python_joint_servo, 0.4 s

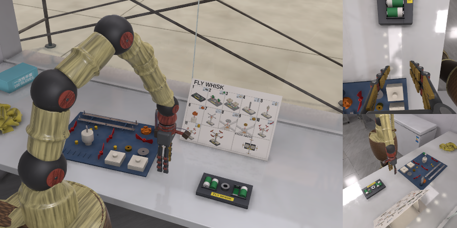R joints 20 18 36 96 -1 29 -113, 522 -177 86, 0 -1 -100, -100 -7 0, 63. Torso joints 261. Base. Camera -560 -587 1094, 78 29 -55, 37 -93 4
arm.servo_j([0.343, 0.308, 0.634, 1.676, -0.018, 0.513, -1.971])
arm.gripper.move(0.063)
torso.move(0.261)
base.move(0.000, 0.000, 0.000)

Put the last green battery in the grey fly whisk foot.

arm.servo_j([0.157, 0.239, 0.660, 1.757, 0.004, 0.476, -1.812])
